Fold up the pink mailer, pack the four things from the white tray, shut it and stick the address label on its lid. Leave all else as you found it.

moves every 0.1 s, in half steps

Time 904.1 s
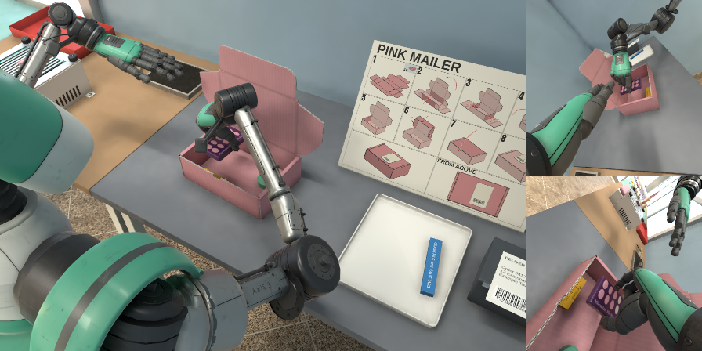C546 R469672444520594526420501560035t515512625i515580625m506545563r490542556l478541551e508657346 L422651468523597494405524521029t556396574i527357597m504346602r482355597l460376585e345655425

R510586520
R507568505
R502548498
R503536496500500500500
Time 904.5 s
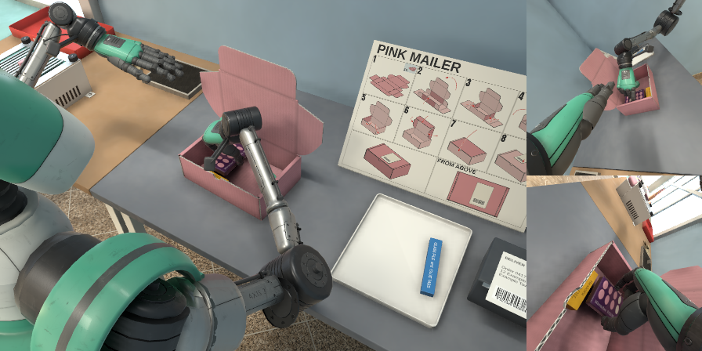C546 R470686447520594527420500560035t515512624i515580625m506545563r490543556l478542551e505662345 L422651468523597494405524521029t556396574i527357597m504346602r482355597l460376585e345655425

R502526498
R502520498
R500512500
hold
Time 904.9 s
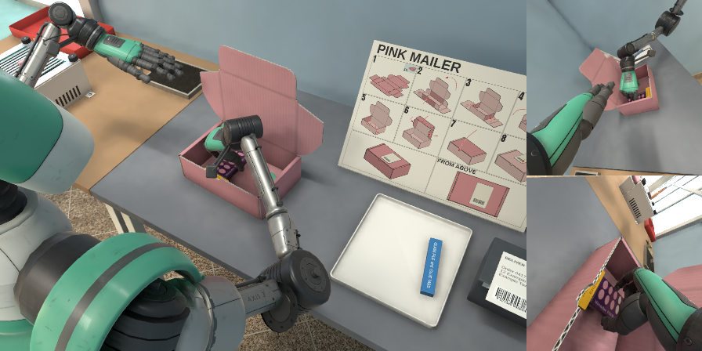C546 R470691447520594527420500560035t514512624i514580625m506545563r490543556l478542551e505663343 L422651468523597494405524521029t556396574i527357597m504346602r482355597l460376585e345655425

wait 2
Rt501514499i502487499
Rt500505500i500495500
Rt500499500i500501500
Rt500499500i500501500
Rt500498500i500502500
Rt500498500i500502500
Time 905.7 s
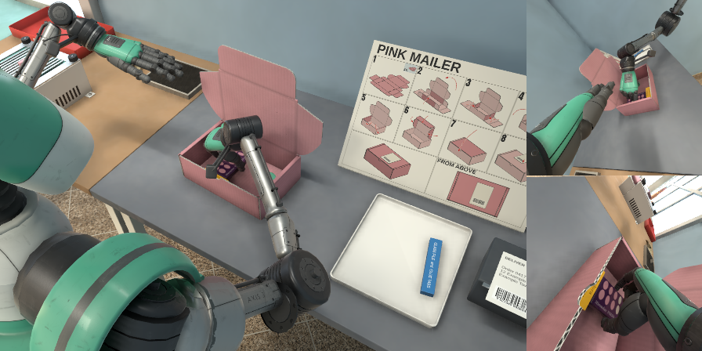C546 R470691447520594527420500560038t514510624i514581625m506545563r490543556l478542551e505663343 L422651468523597494405524521029t556396574i527357597m504346602r482355597l460376585e345655425

Rt501494500i501506500m500500502r500499501l500499501
Rt501492500i501510500m500499506r500500503l500500503
Rt502492500i502511500r500498506l500499504
Rt502494500i502509500m500500506r500499504l501498506
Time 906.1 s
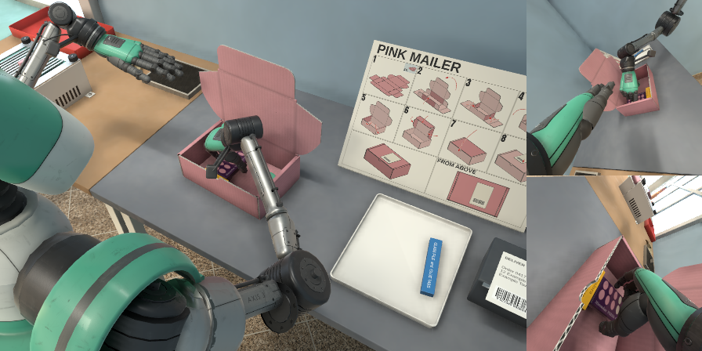C546 R470691447520594527420500560049t515502624i515590625m506544568r490542560l478541554e505663343 L422651468523597494405524521029t556396574i527357597m504346602r482355597l460376585e345655425

Rt501497500m500500506r500498506
R500502498t501501500i501501500m500500506r500499505l501498505
Rt500506500i500495500m500500503l501499502
Rt500513501i500487501m500500498r500500499l500500499
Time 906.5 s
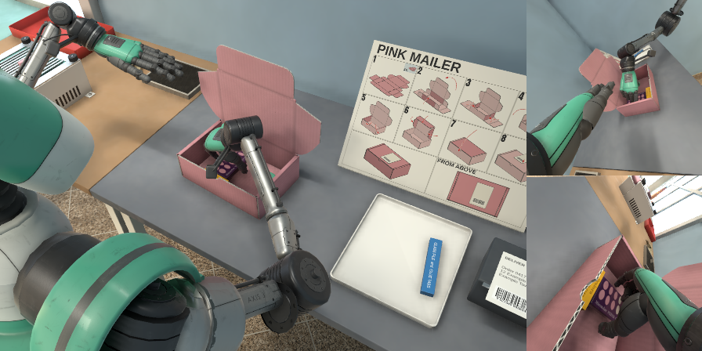C546 R470691447520594527420500560050t515503624i515591625m506544574r490540566l479539559e505663343 L422651468523597494405524521029t556396574i527357597m504346602r482355597l460376585e345655425

Rt501519500i501481500r500500497l501500497
Rt501515500m500500497
Rt501506500i501494500m500500497r500500497l501501497
Rt501505499i500494499m500500497r500500497
Rt501503499i500496499m500500497l500500498
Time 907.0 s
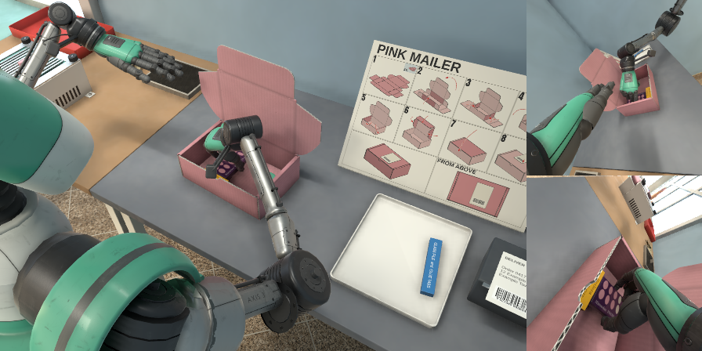C546 R470691447520594527420500560035t515512625i515581626m506544570r490540562l479539556e505663343 L422651468523597494405524521029t556396574i527357597m504346602r482355597l460376585e345655425

Rt501502500i500498500m500500497r500501498l500501499
Rt501501500i500499500m500500499r499501500
Rm500500501r499501501l500500501
Rt500501500i501500500m500500503r500500502l500499502
Rm500500504r500500503l500499503
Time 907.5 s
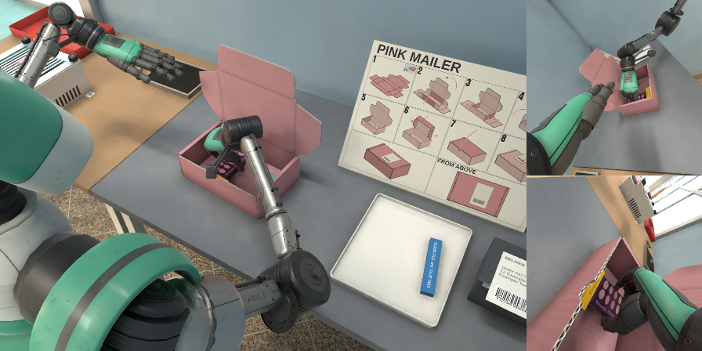C546 R470691447520594527420500560036t515511624i515582625m506544569r490541561l479540556e505663343 L422651468523597494405524521029t556396574i527357597m504346602r482355597l460376585e345655425

Rt501500500
Rm500500502r500500502
Rm500500502r500499502l500500501
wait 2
Rl501500501
hold
Ri499500500
Rm500500501
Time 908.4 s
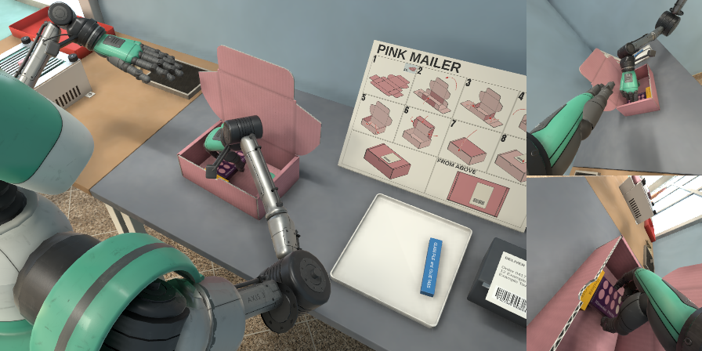C546 R470691447520594527420500560037t515511624i515582625m506544573r490540565l479539558e505663343 L422651468523597494405524521029t556396574i527357597m504346602r482355597l460376585e345655425

hold
hold
Ri501500500
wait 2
R500496500
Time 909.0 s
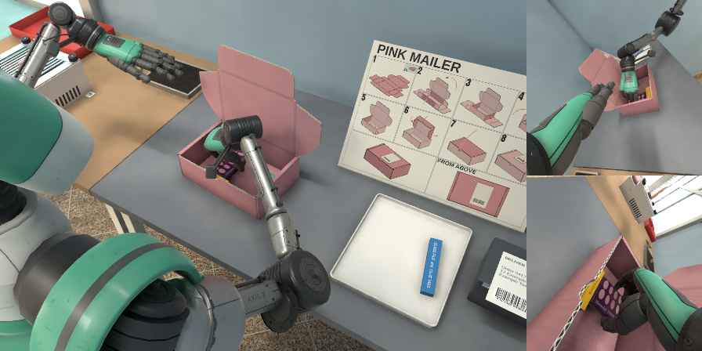C546 R470691447520594527420500560037t515511624i515582625m506544573r490540565l479539559e505663343 L422651468523597494405524521029t556396574i527357597m504346602r482355597l460376585e345655425

R500484500
R502462500
R502448500
R500462500
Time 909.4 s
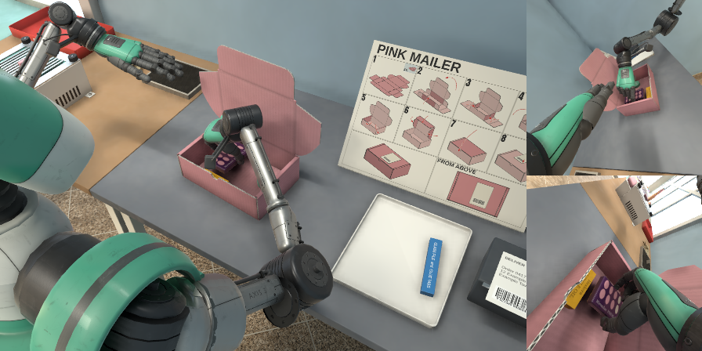C546 R470685447520594527420500560037t515511624i515583625m506544573r490540565l479539559e506661345 L422651468523597494405524521029t556396574i527357597m504346602r482355597l460376585e345655425

R500484500
hold
hold
R502512498
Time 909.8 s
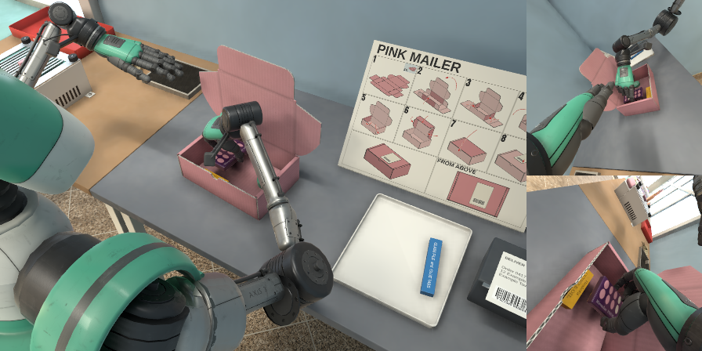C546 R470683447520594527420500560037t515511624i515583625m506544573r490540565l479539559e506660345 L422651468523597494405524521029t556396574i527357597m504346602r482355597l460376585e345655425

R502526498
R502534498
R502530500
R500524500
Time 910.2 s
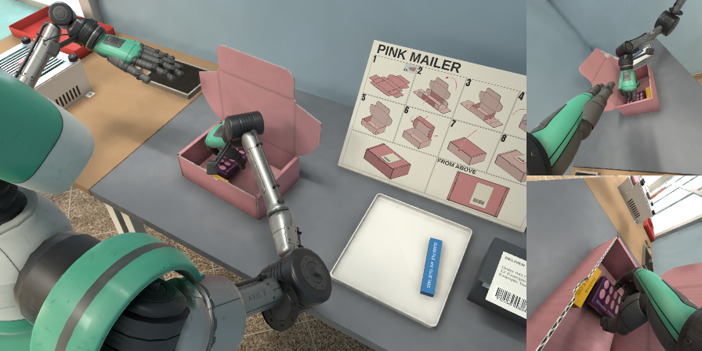C546 R471689447520594526420500560037t515511624i515583625m506544573r490540565l479539559e505662344 L422651468523597494405524521029t556396574i527357597m504346602r482355597l460376585e345655425

R500518498
R500510498
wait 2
Rt500499500r500500501
Rt500497500i500503500
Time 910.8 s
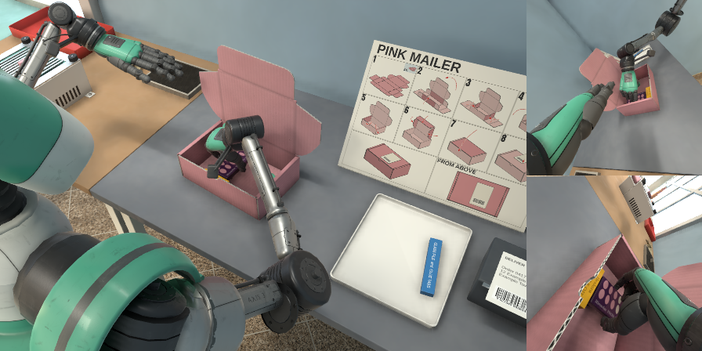C546 R471691447520594527420500560037t515511624i515583625m506544573r490540565l479539559e505663343 L422651468523597494405524521029t556396574i527357597m504346602r482355597l460376585e345655425

Rt500492500i500508500l500500501
Rt500489500i500511500m500500501
Rt500490500i500511500
Rt500492500i500508500
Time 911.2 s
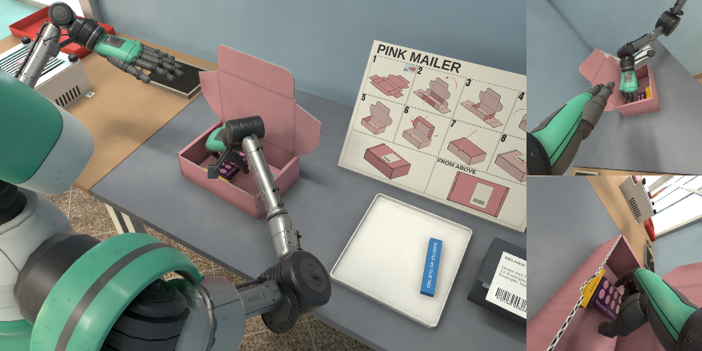C546 R471691447520594527420500560053t515500624i515593625m506544574r490540566l479539559e505663343 L422651468523597494405524521029t556396574i527357597m504346602r482355597l460376585e345655425

Rt500497500i500505500
hold
Rt500501500i501500500
Rt501506501i501493501m500500499l500500499
Rt501511501i501487501m500500497r500500497l500500497
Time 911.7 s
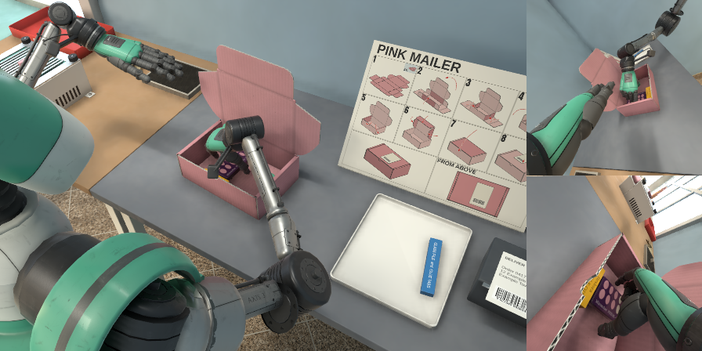C546 R471691447520594527420500560054t515500625i515595625m506544574r490540566l479539559e505663343 L422651468523597494405524521029t556396574i527357597m504346602r482355597l460376585e345655425

Rt501514501i501485501l501500497
R500502500t501510501m500500497r500500497
Rt500503500i500497500m500500497r500500497l501501498
Rt501498500i500502500m500500497l500500498
R500502500t501495499i500505500m500500497r500500497l500500498
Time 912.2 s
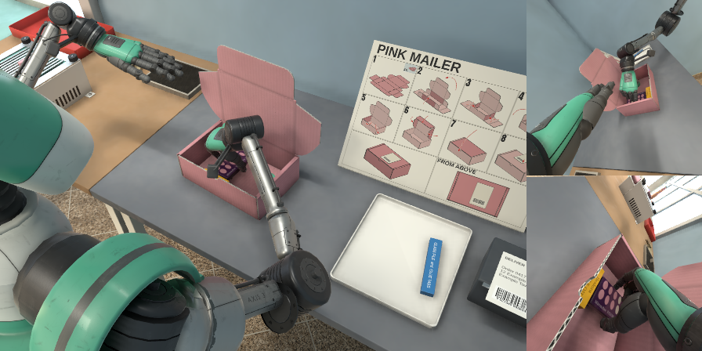C546 R471691447520594527420500560040t514509625i515585626m506544569r490540561l479540555e505663343 L422651468523597494405524521029t556396574i527357597m504346602r482355597l460376585e345655425

R502496498t501494500i500506500r500501499l500500499
R502484498t500494500i500506500m501500500r500501500
R505458497t500495499i500505499m500500506r500499503l500498503
R505438497t500496499i500504499r500498503e517474509
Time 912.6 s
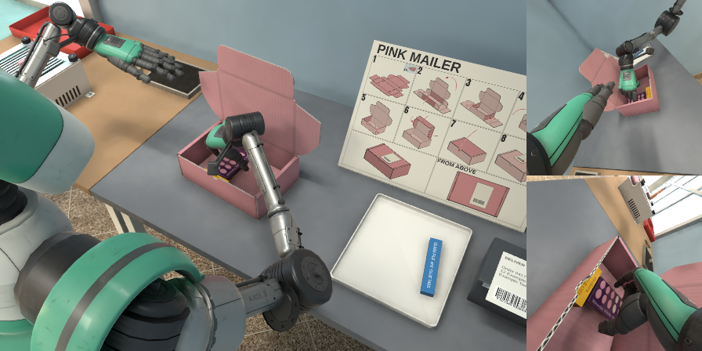C546 R471689446520594527420500560050t515503625i515591626m507544568r490541560l479540554e506662344 L422651468523597494405524521029t556396574i527357597m504346602r482355597l460376585e345655425

R505454497r500499503
Rm500500502r500500502l501500502
hold
Rr500501501
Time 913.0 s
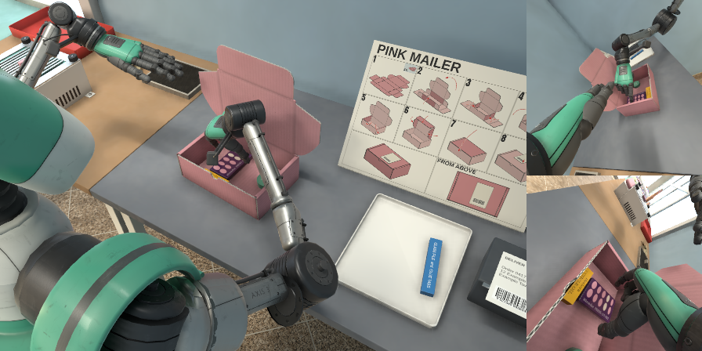C546 R472681446520594527420500560054t515500624i515594625m506543574r491539564l479538558e508659345 L422651468523597494405524521029t556396574i527357597m504346602r482355597l460376585e345655425

R498490498t500503500i500496500r500501502l500501502
R494452489t500509500i500490500
R494414476500504500500t500513500i500487500l500501501
R511418455502520502500t500512500i500487500
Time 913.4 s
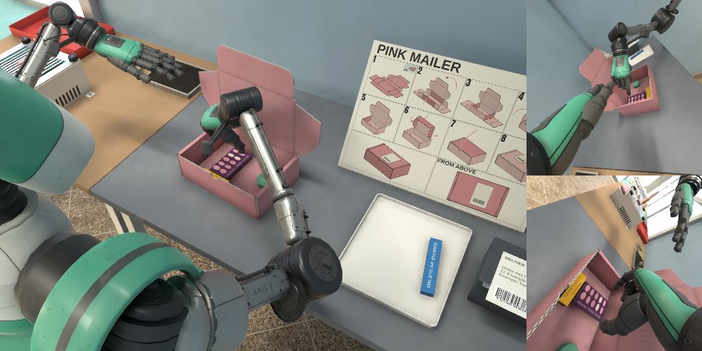C546 R471670443520594527421500562039t515509624i515583625m506543574r491540566l479539560e509657345 L422651468523597494405524521029t556396574i527357597m504346602r482355597l460376585e345655425

R535446437503538507500t500511500i500494500
R556476433504552509500t500503500i500495500
R569490438504560509500t500502500i500496500
R575496441504564509500t500502500i500497500
